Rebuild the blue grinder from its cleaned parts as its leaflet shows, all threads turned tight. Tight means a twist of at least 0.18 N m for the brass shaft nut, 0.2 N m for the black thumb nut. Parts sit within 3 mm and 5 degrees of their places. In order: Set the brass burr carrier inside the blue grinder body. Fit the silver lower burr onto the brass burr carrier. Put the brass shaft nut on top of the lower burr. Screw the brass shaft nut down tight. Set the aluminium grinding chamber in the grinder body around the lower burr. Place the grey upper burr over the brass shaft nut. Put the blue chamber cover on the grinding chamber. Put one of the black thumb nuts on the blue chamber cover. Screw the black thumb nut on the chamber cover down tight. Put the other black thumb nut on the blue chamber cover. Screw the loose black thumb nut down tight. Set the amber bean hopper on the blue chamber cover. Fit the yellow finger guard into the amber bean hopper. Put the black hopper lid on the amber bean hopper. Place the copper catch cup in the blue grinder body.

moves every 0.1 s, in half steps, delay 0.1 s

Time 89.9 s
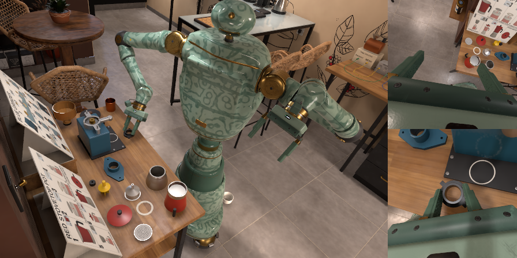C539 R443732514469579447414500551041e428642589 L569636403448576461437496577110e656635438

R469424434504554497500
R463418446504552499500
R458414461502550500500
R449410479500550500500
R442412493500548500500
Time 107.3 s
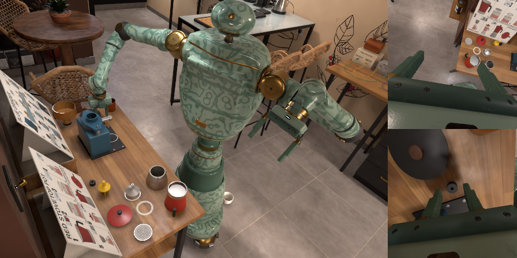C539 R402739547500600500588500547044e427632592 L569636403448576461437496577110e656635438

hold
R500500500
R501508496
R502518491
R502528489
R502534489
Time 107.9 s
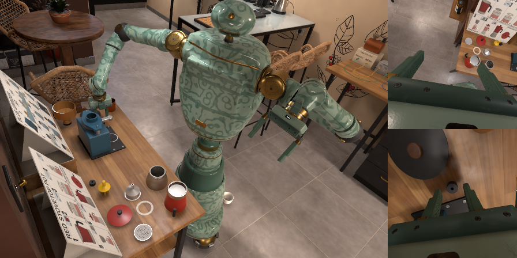C539 R402741546500600500588500548044e427633591 L569636403448576461437496577110e656635438

R501530494
R502520498
R500510502
hold
hold
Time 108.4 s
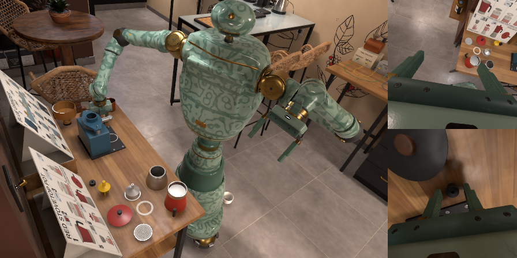C539 R403747545500600500588500548044e426637587 L569636403448576461437496577110e656635438

R500498500498500500475
hold
hold
hold
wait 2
R500492502500500500490
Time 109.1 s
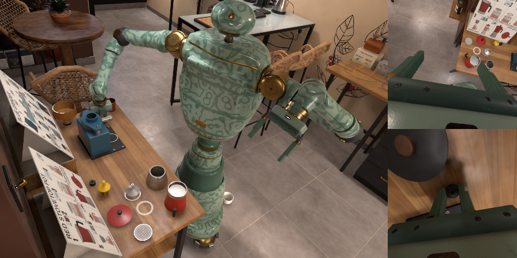C539 R403747545500600500588500548025e426637587 L569636403448576461437496577110e656635438

R501482504500498500500
R501468506500494500500
R497454505500486500500
R489440498500470500500
R482430491500454500500
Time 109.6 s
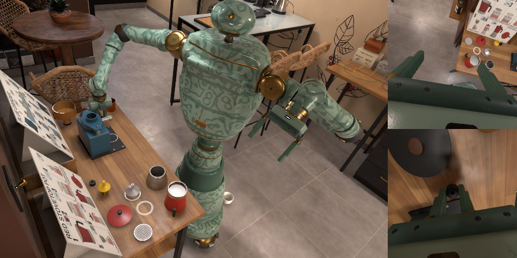C539 R402739546500600500584500554025e427633591 L569636403448576461437496577110e656635438

R474424482500438500500
R471422477502428498500
R469420473502424498500
R466420472500424498500
R467420474500424500500
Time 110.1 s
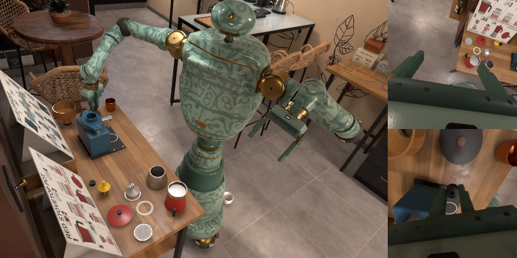C539 R395719540500600500537500593025e428627594 L569636403448576461437496577110e656635438

R467420474500424500500
R467420474500424500500
R468422471500424498500
R476434470500424498500
R488448468500424500500
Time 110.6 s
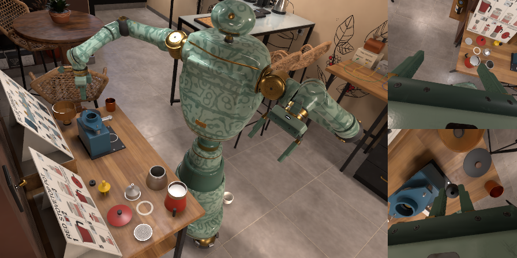C539 R386697533500600500469500595025e427626592 L569636403448576461437496577110e656635438

R505470460500422500500
R520492456500424500500
R534512451500426500500e488506480
R538522452500430500500
R533524461500444500500
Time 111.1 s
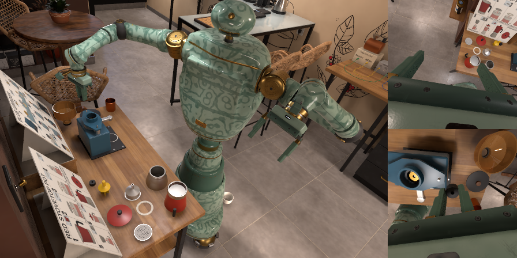C539 R390694522499600500415499552025e424628587 L569636403448576461437496577110e656635438

R525528473500460498500
R514522485498478498500
R505516495498490500500
R502508500
hold
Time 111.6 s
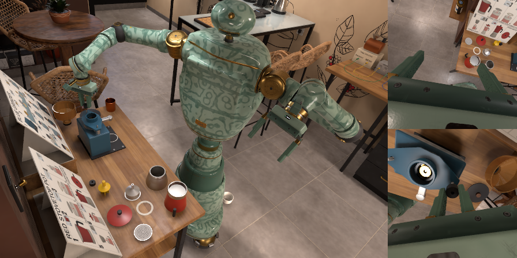C539 R394700517500600500404500528025e423630583 L569636403448576461437496577110e656635438

hold
R500502500
R498506500
R498512500
R498514498
R500514500
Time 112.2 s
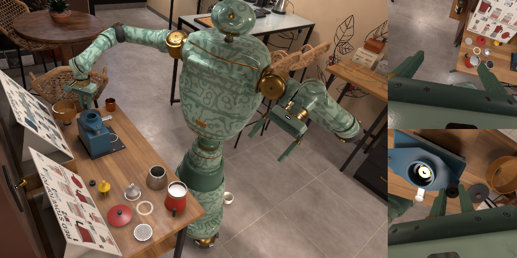C539 R394701517500600500404500528025e423631583 L569636403448576461437496577110e656635438

R500512500
hold
hold
hold
R500502502
R500506502
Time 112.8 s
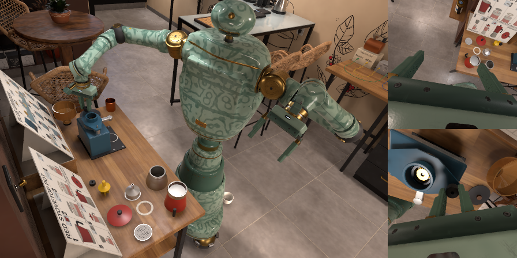C539 R394704517500600499404500528025e423632582 L569636403448576461437496577110e656635438

R500508502
R500508502
hold
hold
R500504502502548500500
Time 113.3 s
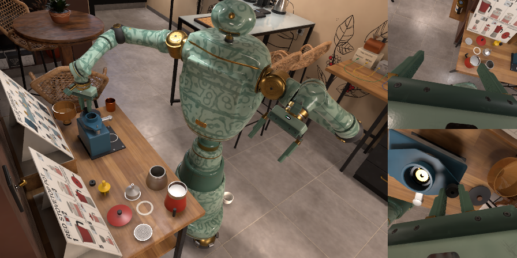C539 R394705516500600499404500528025e423632582 L569636403448576461437496577110e656635438

R500504502502594500500
R500504502502616500500
R500504502500618500500
R500504502500618498500
R500504502502616498500
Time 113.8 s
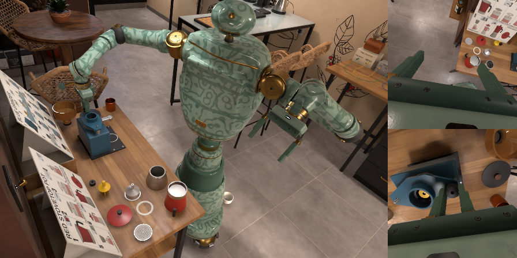C539 R394705517500600499450501587025e423632582 L569636403448576461437496577110e656635438

R500504502502618498500
R500504502500618500500
R500504502500618500500
R500504502502618498500
R500504502502618498500e500494502
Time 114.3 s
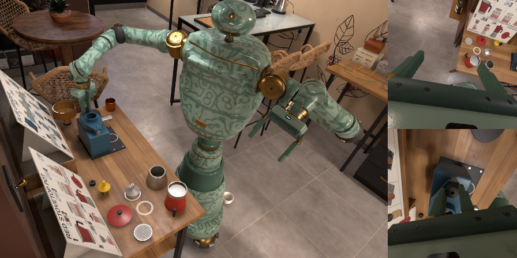C539 R394705517500600498551501586025e423632582 L569636403448576461437496577110e656635438

R502504502500618500500
R502504502500618500500
R502504502500618498500
R502504502500618498500
R502504502500618498500
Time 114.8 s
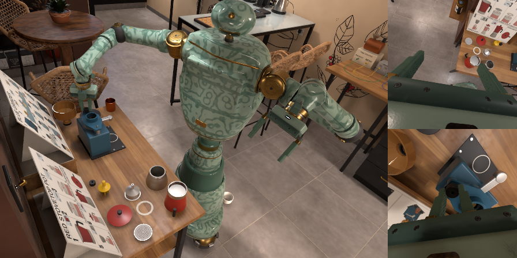C539 R394705517499600497600501496025e423631583 L569636403448576461437496577110e656635438

R502504502500618498500
R502504502499618496500
R502504502499618496500
R502504502500618498500
R500504502500618498500e497494496
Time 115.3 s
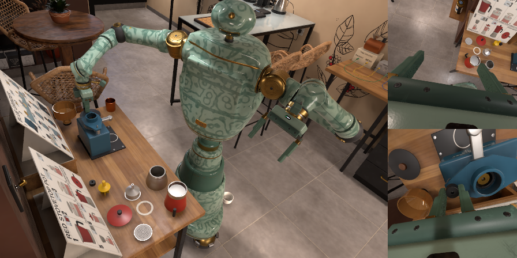C539 R394705517499600498545499411025e423631583 L569636403448576461437496577110e656635438

R500504502500618498500
R500504500500618498500
R500504502502618498500
R500504502502618498500
R500504502500608500500
